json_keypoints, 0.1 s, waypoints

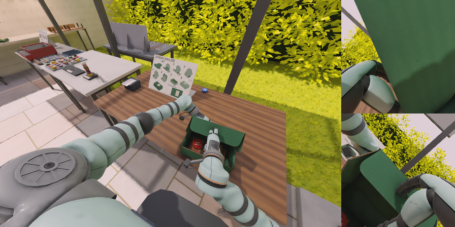R 405 7 176, 55 3 -84, 83 5 55, 67, tips 13 0 105, 18 79 105, 4 81 105. L 550 43 60, -6 -31 -95, 3 95 -31, 50, tips 13 -8 104, 17 -71 105, 3 -70 105. Base. Head 26 42. Camera 105 37 620, 62 32 -72, 43 -90 -3
{"right": {"points": [339.3, 3.4, 276.3, 368.9, 4.6, 152.1, 441.4, 8.9, 199.9], "thumb": [13.1, 0.1, 104.7], "index": [17.9, 78.6, 105.5], "middle": [3.7, 80.6, 104.8]}, "left": {"points": [557.9, 79.7, 173.7, 551.4, 75.9, 49.0, 549.1, 9.5, 70.7], "thumb": [13.1, -8.2, 104.5], "index": [17.0, -71.0, 105.3], "middle": [3.2, -70.3, 105.0]}, "base": [0.0, 0.0, 0.000], "head": [0.449, 0.734]}

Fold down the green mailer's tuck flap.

{"right": {"points": [358.5, 2.8, 247.0, 381.5, 4.0, 121.7, 455.7, 8.3, 164.8], "thumb": [12.3, 0.0, 104.6], "index": [17.8, 79.0, 105.6], "middle": [3.7, 77.7, 105.8]}, "left": {"points": [559.9, 79.5, 172.7, 553.1, 75.7, 47.9, 550.8, 9.4, 69.6], "thumb": [12.4, -7.9, 104.6], "index": [18.0, -70.0, 105.3], "middle": [3.2, -70.2, 104.9]}, "base": [0.1, -0.7, 0.001], "head": [0.437, 0.734]}
